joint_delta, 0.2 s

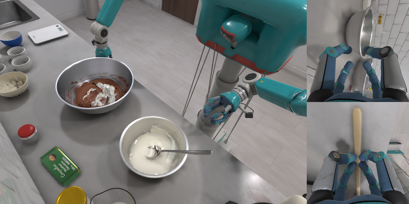R joints 73 69 -115 71 115 -46 -129, 457 -526 911, 0 0 -100, -70 72 0, 10, tips 0 -11 120, 12 0 120, 0 12 120, -12 0 121. L joints 73 41 -114 133 -15 -93 -15, 412 129 1032, 90 -21 -38, 42 63 65, 35, tips 0 24 123, 25 0 123, 0 -24 123, -24 0 123. Torso joints 590. Camera 900 286 1614, -48 -45 -75, -72 69 4

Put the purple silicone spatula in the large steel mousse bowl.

R498498500497501500498490t500521485i470500475m500470476r533500470 L500500500500501500500499t500500499i500500500m500500500r500500500
